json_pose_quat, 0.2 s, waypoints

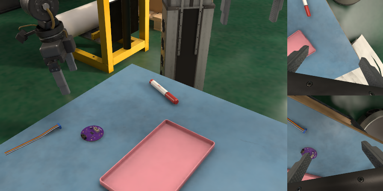R 456 -476 105, 3 19 -98, -100 9 -1, 110. L 527 -31 282, 0 0 -100, 0 100 0, 110. Camera 1177 -363 548, -81 10 -58, 13 99 0
{"right": {"position": [0.456, -0.476, 0.105], "rotation": [0.074, -0.671, 0.735, 0.062], "gripper": 0.110}, "left": {"position": [0.527, -0.031, 0.282], "rotation": [0.000, 0.000, -1.000, 0.000], "gripper": 0.110}}

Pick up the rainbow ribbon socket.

{"right": {"position": [0.467, -0.476, 0.111], "rotation": [0.064, -0.702, 0.708, 0.045]}, "left": {"position": [0.527, -0.031, 0.283]}}
